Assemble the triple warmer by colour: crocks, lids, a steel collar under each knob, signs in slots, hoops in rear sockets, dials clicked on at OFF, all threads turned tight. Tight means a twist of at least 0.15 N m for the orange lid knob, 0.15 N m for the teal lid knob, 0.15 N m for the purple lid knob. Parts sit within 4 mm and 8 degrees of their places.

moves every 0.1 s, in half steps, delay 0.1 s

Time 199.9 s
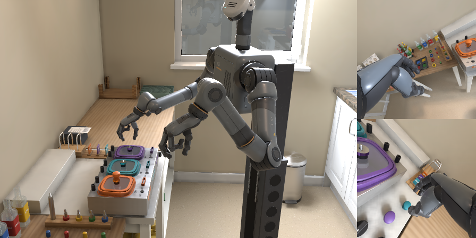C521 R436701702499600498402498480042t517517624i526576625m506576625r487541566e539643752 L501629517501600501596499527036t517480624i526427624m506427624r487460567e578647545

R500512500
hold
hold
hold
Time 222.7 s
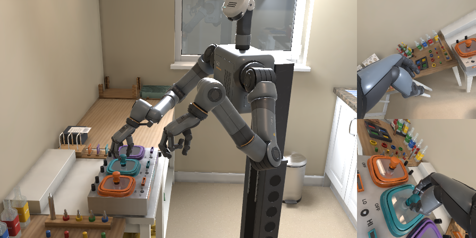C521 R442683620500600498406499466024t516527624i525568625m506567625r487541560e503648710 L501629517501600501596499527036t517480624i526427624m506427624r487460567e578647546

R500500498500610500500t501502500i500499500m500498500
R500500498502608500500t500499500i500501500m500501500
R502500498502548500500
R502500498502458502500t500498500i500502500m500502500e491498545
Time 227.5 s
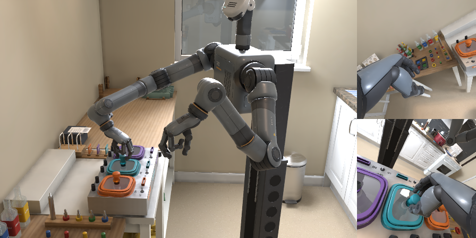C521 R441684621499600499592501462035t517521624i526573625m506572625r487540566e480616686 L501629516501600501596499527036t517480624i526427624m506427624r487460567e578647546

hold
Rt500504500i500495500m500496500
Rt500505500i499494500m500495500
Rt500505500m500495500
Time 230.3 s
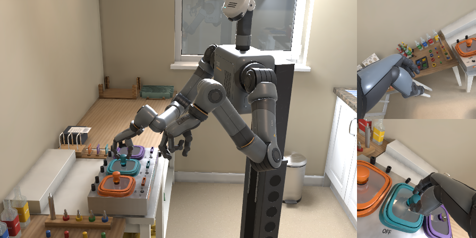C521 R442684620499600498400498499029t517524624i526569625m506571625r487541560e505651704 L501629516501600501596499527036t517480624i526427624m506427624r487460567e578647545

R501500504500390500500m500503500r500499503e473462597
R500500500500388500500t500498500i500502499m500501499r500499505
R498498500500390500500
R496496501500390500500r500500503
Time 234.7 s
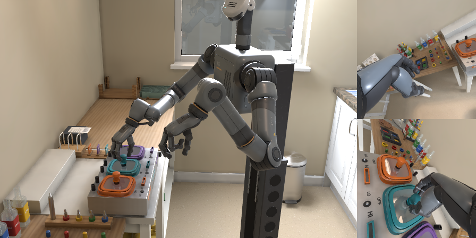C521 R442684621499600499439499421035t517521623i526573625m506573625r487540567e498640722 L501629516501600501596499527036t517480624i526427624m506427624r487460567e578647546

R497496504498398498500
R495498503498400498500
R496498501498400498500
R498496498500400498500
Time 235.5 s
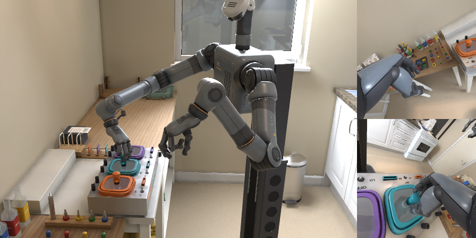C521 R441685621499600498583500444029t517524623i526569625m506569625r487540567e480620697 L501629517501600501596499527036t517480624i526427624m506427624r487460567e578647546

R503496496502480500500t500504500i500499500m500494500
R502498500502562500500t500504500
R501500508500602500500t500502499i500497499m500499499e514528623
R503498509498610500500t501504499i500495499m500499499r500500497
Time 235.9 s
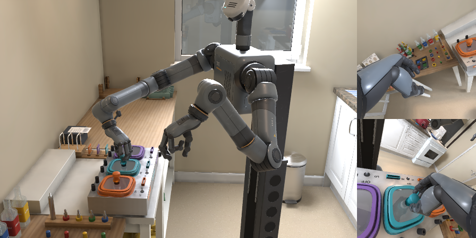C521 R441684621498600500561501421025t516526624i526569625m506566625r487540567e481622704 L501629516501600501596499527036t517480624i526427624m506427624r487460567e578647545

R503500505498610500500
R504502499498608500500i500495499m500495498r500500497e544540582
R504502499498604500500m500494498r500500497e552554554
R502500498498600500500r500500497
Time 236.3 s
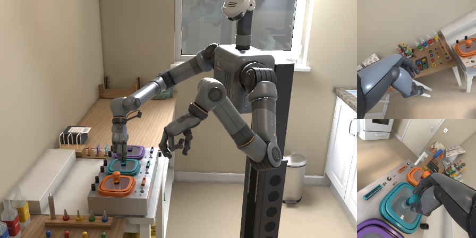C521 R442684621499600500487500401024t516526623i525567625m506567624r487540563e490630722 L501629516501600501596499527036t517480624i526427624m506427624r487460567e578647545

R502500500498604500500t501504500i500497500
R502500500498608502500m500496499r500501498
R502500498498612502500m500497499
R503500496500612502500
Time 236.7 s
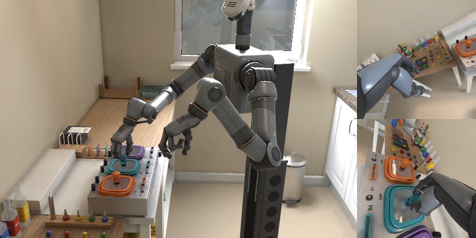C521 R442684621500600498420498439024t517527624i525567625m506567625r487541560e500643719 L501629517501600501596499527036t517480624i526427624m506427624r487460567e578647546

R503502496500610500500
R500502498500612500500t500503499m500496499
R500500498502612500500t500501500i500499500m500498500e514518393
R502500498502610500500t501500500i500501500m500501500e495496398
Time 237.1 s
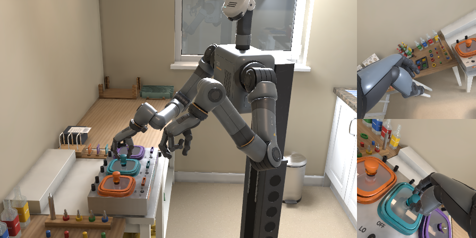C521 R442684621499600497404500527025t516526624i525567625m506567625r487541560e506651699 L501629517501600501596499527036t517480624i526427624m506427624r487460567e578647545

R502500498502546502500t500499500i500501500m500501500
R502498500502458502500t500498500i500502500m500502500
R501498504500406500500t500497500i500502500m500502500
R503498507500392500500t500496500i500504500m500504500
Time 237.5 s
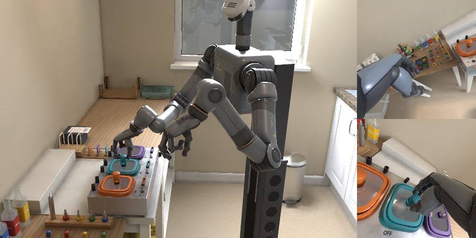C521 R442684620499600498400499495030t517524624i526570625m506570625r487541560e504650703 L501629516501600501596499527036t517480624i526427624m506427624r487460567e578647545

R501498504500390500500t500496500i500504499m500504499r500499503
R500500502500390500500m500502499r500499505
R498498500498390500500r500499505
R498498500498392498500i500499500r500500504
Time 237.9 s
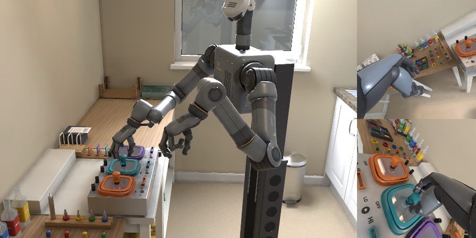C521 R443684621499600499428498430036t517521624i526573625m506573624r487540564e499641721 L501629517501600501596499527036t517480624i526427624m506427624r487460567e578647545

R496496501498396500500i500499500
R495498503498400500500
R495498503500404498500
R496498499500404498500
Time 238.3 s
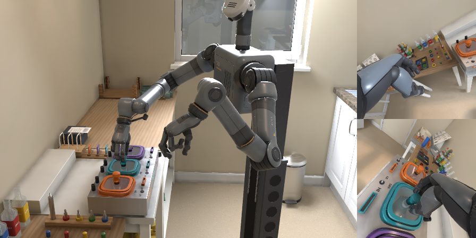C521 R442684622498600499495499400036t517521624i526573625m506573624r487540566e488627722 L501629517501600501596499527036t517480624i526427624m506427624r487460567e578647545

R499496496500398498500
R499496496500394498500
R499496496500390498500t500504500i500496500m500497500
R501496496500390498500t500505500i500495500m500495500
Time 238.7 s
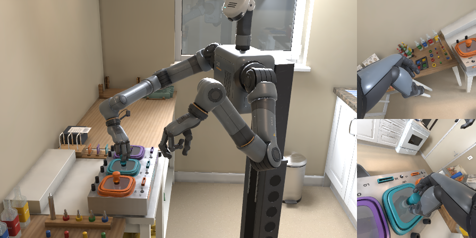C521 R441685621498600499574501433032t517522624i526571625m506571624r487540566e481621703 L501629517501600501596499527036t517480624i526427624m506427624r487460567e578647545

R503496496500404498500t500505500
R502496498502444498500t500505500i500501500m500495500
Rt500504500i500502500m500495500
R502498502t500502500i500498500m500499500
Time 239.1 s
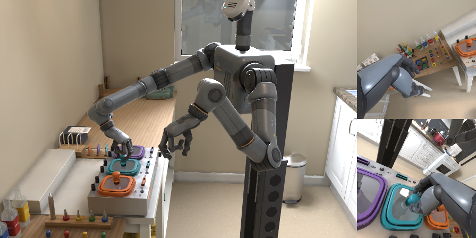C521 R441684621499600499593501462026t517526624i526571625m506567625r487540566e480617686 L501629516501600501596499527036t517480624i526427624m506427624r487460567e578647545

Rt500504498i500496499r500500498
Rm500500499r500500497
Rt501506499i500496500m500497499
Rt501505499r500500497
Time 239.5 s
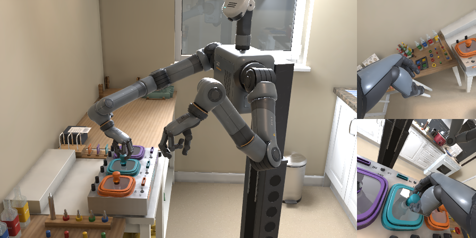C521 R441684621499600499592501462024t517527623i525568625m506567624r487540564e480617686 L501629516501600501596499527036t517480624i526427624m506427624r487460567e578647545

Rt501504500i500497500
Rr500501498
R500500500500516500500m500498499
R500502500500558500500t500505499e499516575
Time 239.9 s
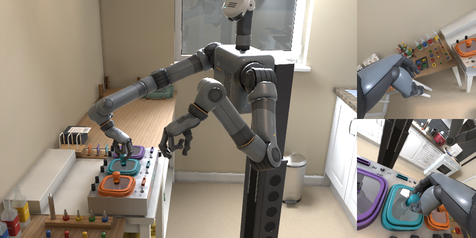C521 R441684621499600500588501453024t517526624i525567625m506566624r487541561e480617688 L501629516501600501596499527036t517480624i526427624m506427624r487460567e578647545

R500500502500594500500
R501500506498608500500
R501502506498610502500t501505499
R502502502498608500500t502506499r500500499
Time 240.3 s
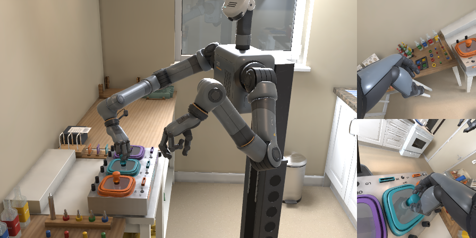C521 R442684621499600500538500407024t516527623i525568625m506567624r487541561e483623712 L501629517501600501596499527036t517480624i526427624m506427624r487460567e578647546

R504502501498604500500t502505499i500497499e541538575
R504502499498602500500
R502502498498602502500r500500499e553562526
R504502499498604502500
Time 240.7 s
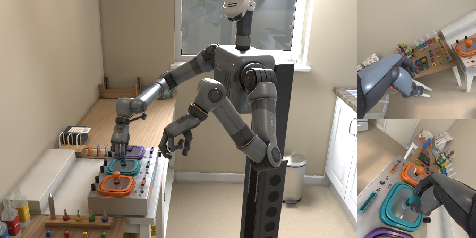C521 R442684621500600499464499407024t516527623i525567624m506567624r487541560e492632724 L501629517501600501596499527036t517480624i526427624m506427624r487460567e578647545

R504500499500610502500
R503502496500612500500
R501502496500610500500
R501500496500610502500
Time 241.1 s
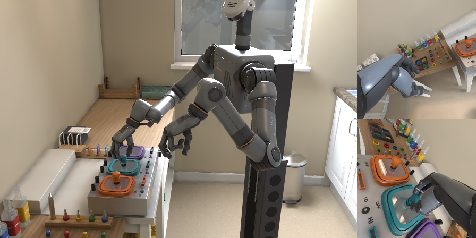C521 R442684621500600497404499472024t517527623i525568624m506567624r487541560e502647714 L501629517501600501596499527036t517480624i526427624m506427624r487460567e578647545

R500502498502612502500t501504500
R500502498502610500500t500501500i500499500m500499500e515514389
R500500498502594500500t500499500i500501500m500501500
R502500498502520500500i500502500m500502500
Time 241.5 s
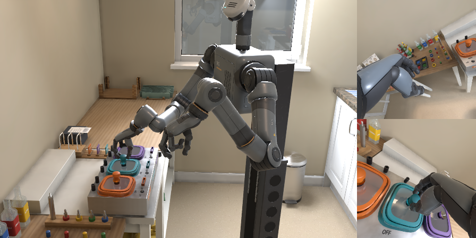C521 R442684620499600497408500539025t516526624i525568625m506568624r487541560e506651693 L501629516501600501596499527036t517480624i526427624m506427624r487460567e578647545

R502500500502438500500t500498500i500502500m500502500
R501500506502398500500t500497500i500503500m500502500e482488605
R501498506500390500500t500496500m500503500
R501500504500390500500r500500501
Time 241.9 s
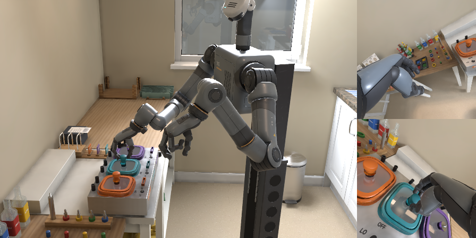C521 R442684621499600498402499479031t516523624i526571625m506571624r487541560e504649709 L501629517501600501596499527036t517480624i526427624m506427624r487460567e578647545

R500500502500390500500r500499504e467450584
R498498500498390500500
R498498500498390500500
R497498504498394500500r500500502
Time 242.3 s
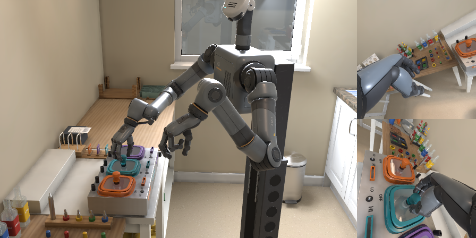C521 R443684621499600499449499414034t516522624i526572625m506572624r487540563e495636723 L501629516501600501596499527036t517480624i526427624m506427624r487460567e578647545

R495498503500400498500r500500502
R494498501500400498500t500499500r500500502
R496496499500400498500
R499496496498398498500
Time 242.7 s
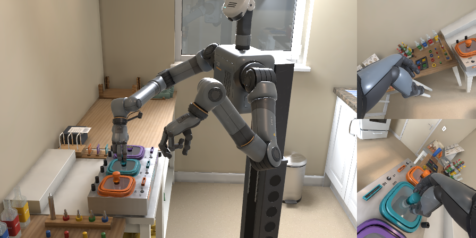C521 R442685622499600500521500402034t516521624i526573625m506572624r487540566e485624717 L501629517501600501596499527036t517480624i526427624m506427624r487460567e578647545

R499496496498392498500t501501500r500500501
R501496496500390498500t501505500i500495500m500495500
R501498496500390500500
R502498498500446500500t500505500i500495500m500495500
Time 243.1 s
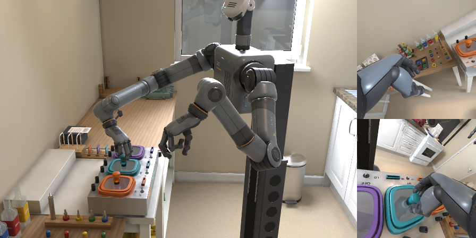C521 R441685621498600499585501447028t517525624i526570625m506569624r487540566e480619693 L501629517501600501596499527036t517480624i526427624m506427624r487460567e578647545

R502498500502532498500t500504500i500501500m500495500
R501498504502590500500t500501500i500499500m500499500e510524607
R503498509500608500500t501504499i500497499m500499499r500500498
R503500507498610500500r500500497
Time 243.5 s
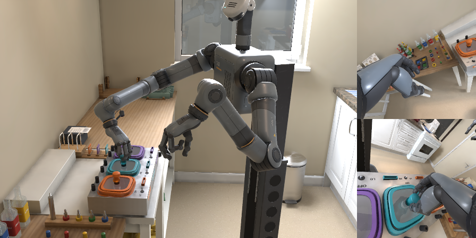C521 R442684622499600500541500409025t517527623i525568625m506568625r487540566e482622708 L501629517501600501596499527036t517480624i526427624m506427624r487460567e578647546

R504502501498608500500t501505499i500496499m500496499e537530592
R503502496498604500500r500500497e546544568
R503502496498602500500r500500497
R502500498498602502500e552562516
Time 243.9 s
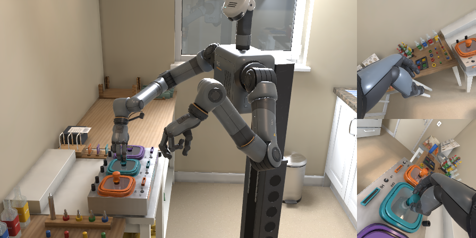C521 R442684621500600499475499403024t517527623i525567624m506567625r487540562e491630723 L501629516501600501596499527036t517480624i526427624m506427624r487460567e578647546

R502500500500604502500r500501498
R502500498500610502500
R503502496500612502500
R501502496500610500500
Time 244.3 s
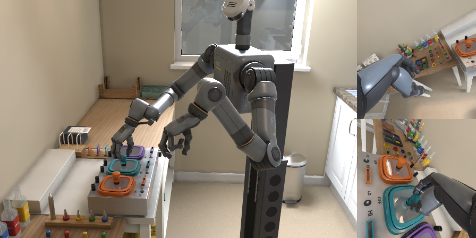C521 R442684621499600498414498450024t517527623i525568624m506567625r487541560e501645717 L501629517501600501596499527036t517480624i526427624m506427624r487460567e578647546

R501500496500612500500
R500500498502612500500t501503500i500498500m500497499
R500500498502610500500t500501500i500499500m500499500e513510387
R502500498502578502500t500499500i500501500m500501500
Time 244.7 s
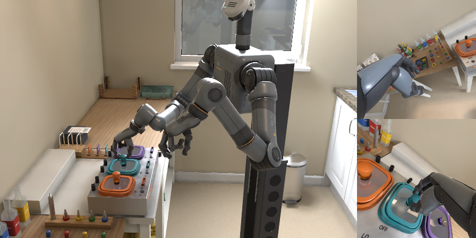C521 R442684621499600497404500529025t517526624i525567625m506567625r487541560e507651695 L501629517501600501596499527036t517480624i526427624m506427624r487460567e578647546

R502500498504500503500t500499500i500502500m500502500
R502500502502434500500t500498500i500503500m500502500
R503498507500408500500t500497500i500503500m500502500e486490593
R501498506500406500500t500504500i500495500m500499499r500499506
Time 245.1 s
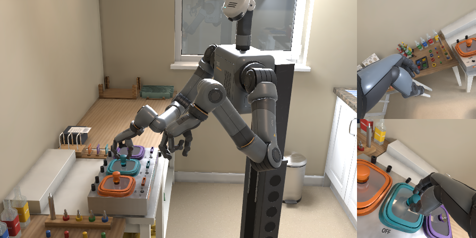C521 R442684620499600498400499500029t517525624i526570625m506570625r487541560e505651704 L501629516501600501596499527036t517480624i526427624m506427624r487460567e578647546

R500500502500404500500i500495500
R500500498500432500500t500502500i500499500
R503500496500506500500t500503499i500499499m500498500r500500501e500502498
R501500496500568500500t501504499i500498499m500498500r500500497e512522445
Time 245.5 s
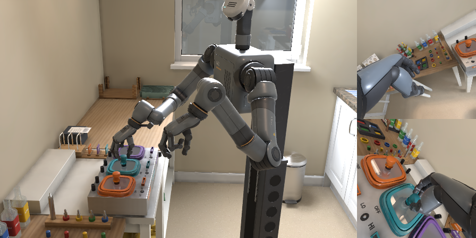C521 R442684621499600498407498463026t516527624i526569625m506569624r487540566e503647713 L501629517501600501596499527036t517480624i526427624m506427624r487460567e578647546

R501500496500592500500t501505499i500497500m500497500
R500500498500598500500t501503500i500498500m500498500r500500499
R498500498500600500500t501500500i500501500m500500499r500500502
R500500498500584500500t500498500m500500499e507496412
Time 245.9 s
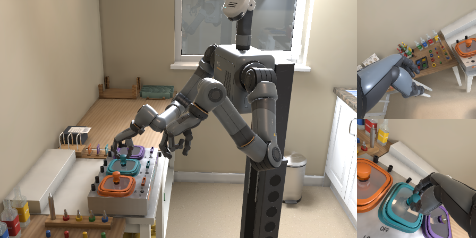C521 R442684620499600497405500532025t516527624i525569625m506569625r487540564e507652694 L501629516501600501596499527036t517480624i526427624m506427624r487460567e578647545

R502500500502546500500t500497500i500503500m500501499
R502500502t500497500i500503500m500502500
Rt500496500i500504500m500503500
Rt500496500i500502500
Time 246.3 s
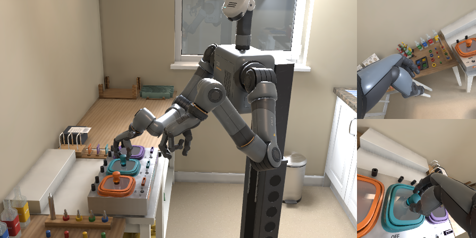C521 R442684620498600498414500550031t516524624i526572625m506571624r487540566e507651688 L501629517501600501596499527036t517480624i526427624m506427624r487460567e578647545

R500498500500484500500m500501500r500500501
R500498498500446500500i500499500
R500500500500414500500
R501500504500402500500e485490601
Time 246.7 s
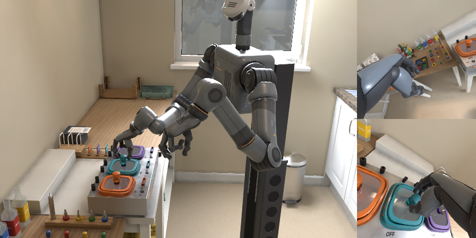C521 R442684620499600498400499508034t516522624i526573625m506573624r487540566e506651698 L501629516501600501596499527036t517480624i526427624m506427624r487460567e578647545

R501498506500400500500
R499498504498400500500
R500498502498416500500
R500498500498454500500
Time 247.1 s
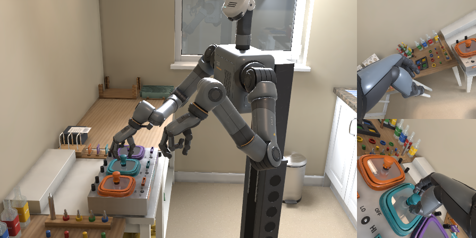C521 R442684621499600498416498446034t516522624i526572625m506573624r487540566e502646716 L501629517501600501596499527036t517480624i526427624m506427624r487460567e578647546

R500498500498484500500
Re495494505
R500500500
hold
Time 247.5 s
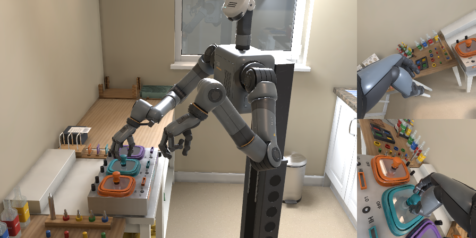C521 R442684621499600498417498444034t516522624i526572625m506573624r487540566e501645718 L501629517501600501596499527036t517480624i526427624m506427624r487460567e578647546

hold
hold
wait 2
R500500498
hold
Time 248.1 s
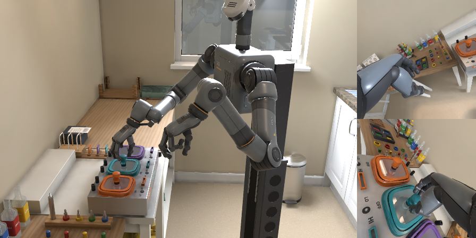C521 R442684620499600498417498444034t516522624i526572625m506573624r487540566e501645718 L501629517501600501596499527036t517480624i526427624m506427624r487460567e578647546

R500500500
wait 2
R500500502502500500500
Rt501502500i500498500m500499500
R498500502t501505500i500495500m500495500
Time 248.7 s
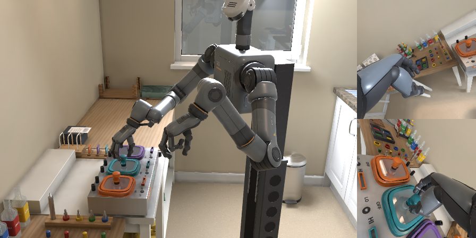C521 R442684621499600498417498444034t516522624i526572625m506573624r487540566e501645718 L501629517501600501596499527036t517480624i526427624m506427624r487460567e578647546

hold
Rt500505500i500495500m500495500
Rt500504500i499495500m500495500
Rt500499500i500499500m500495500
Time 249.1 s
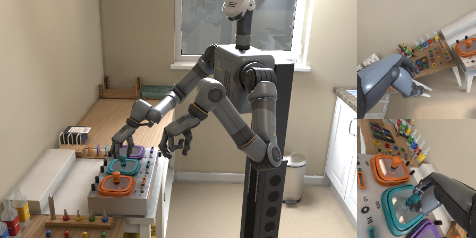C521 R442684621499600498417498444024t517526623i525567625m506566625r487540566e501644718 L501629516501600501596499527036t517480624i526427624m506427624r487460567e578647546

Rt500507498i500496499m500497499
Rt501517495i499491497m500494497r500500497
R502500500500504500500t502523493i499488497m500491496
R502502500500534500500r500500497
R500502498500572500500t503522493i499488496m500490496r500500497
R500504498500594500500t504524492i499487496m500488496r500500497
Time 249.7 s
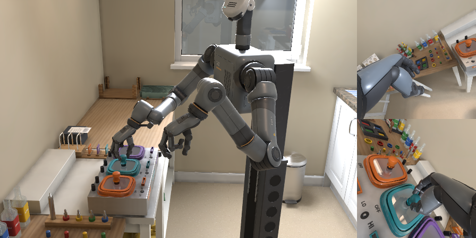C521 R442684620499600498403499476022t515528623i525566625m506566624r487540562e504648712 L501629517501600501596499527036t517480624i526427624m506427624r487460567e578647546

R500504498500600500500t505525492i499487496m500488495e516522409
R500504498502600500500r500500497
R500504500502598500500t508525492m500487495
R502504500502570500500
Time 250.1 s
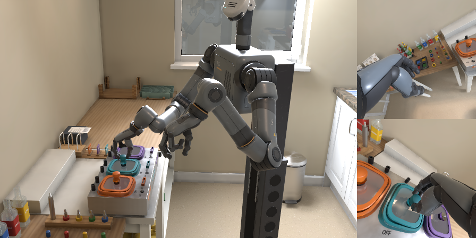C521 R441684620498600498410499544021t512528623i525565624m506567624r487540559e507651691 L501629516501600501596499527036t517480624i526427624m506427624r487460567e578647545

Rt511525492r500501498
hold
hold
Rt512525492r500501499
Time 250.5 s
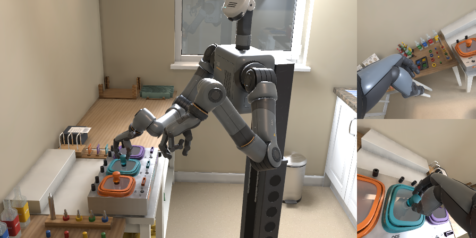C521 R441684620498600498413499549021t512528623i525565624m506567624r487541557e507651687 L501629517501600501596499527036t517480624i526427624m506427624r487460567e578647545

hold
Rt513525492r500501499
hold
hold
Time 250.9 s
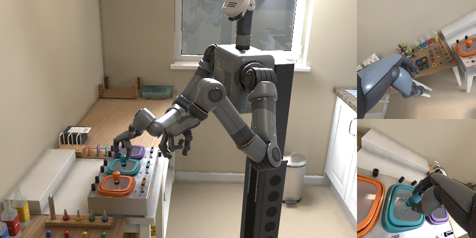C521 R441684620498600499413499549021t513528623i525565624m506567624r486542557e507651688 L501629516501600501596499527036t517480624i526427624m506427624r487460567e578647545

R500504502500484500500t513519495i499492498m500490497
R500502500500460500500t512514496i499494498m500492497
R500500500500448500500t509512497i499495499m500494498e489500557
R500500498500448500500t505510498i499495499m500495499
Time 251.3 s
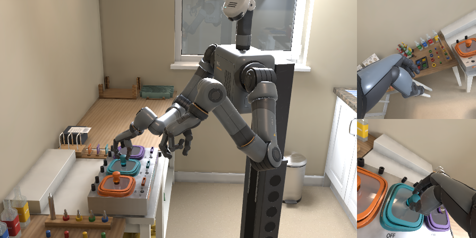C521 R442684620498600499404498526022t520528623i525566625m506566624r486543556e506651695 L502629517501600501596499527036t517480624i526427624m506427624r487460567e578647545

R500500498500464500500t501508498i499495499m500497499
R499500496t499507498
Rt497504499i499496499m500499499
R500500498500500500500r500500502
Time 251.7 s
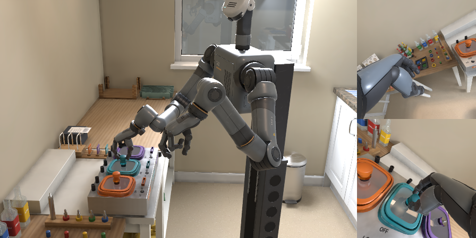C521 R441684620498600499401498511023t521527623i525567625m506565624r486543556e506651700 L501629517501600501596499527036t517480624i526427624m506427624r487460567e578647545

hold
Rt498506499r500499502
hold
Rt498506499
Rt498505499
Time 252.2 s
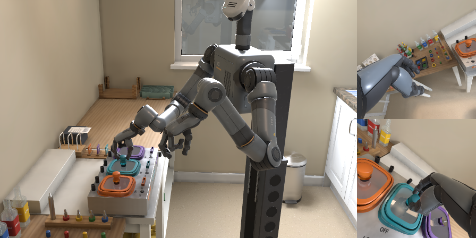C521 R442684620498600499401498511023t519527624i525567625m506566624r487542559e506651700 L501629517501600501596499527036t517480624i526427624m506427624r487460567e578647545

Rt499502500i500498500m500499500
R500500502t500499500i500501500m500501500
hold
Rt500498500i500502500m500502500
Rt500498500i500503500m500503500
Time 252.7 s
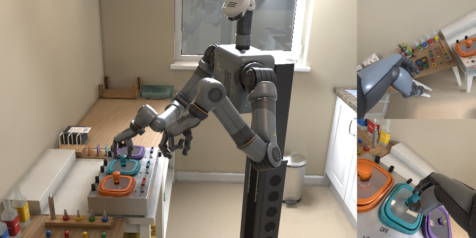C521 R442684620498600498401498511026t519525624i525568625m506567624r487542559e506651700 L501629517501600501596499527036t517480624i526427624m506427624r487460567e578647545

Rt500495500i500505500m500505500
Rt499494500i501506500m500506500r500499504
Rt498495500m500505500r500499505
Rr500499506
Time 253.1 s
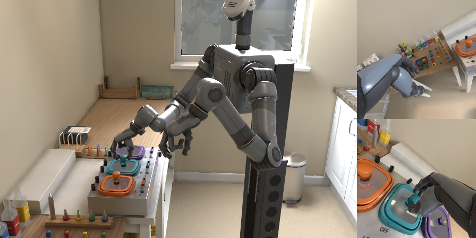C521 R442684620498600499401498511038t519520624i526575625m506574624r487541562e506651700 L501629517501600501596499527036t517480624i526427624m506427624r487460567e578647545

R500498500t498500499i500500499r500500504
R501484506500498500500t499499499i500501499m500502500r500500503
R502466516500492500500t499499500i500501500
R505460537500482500500
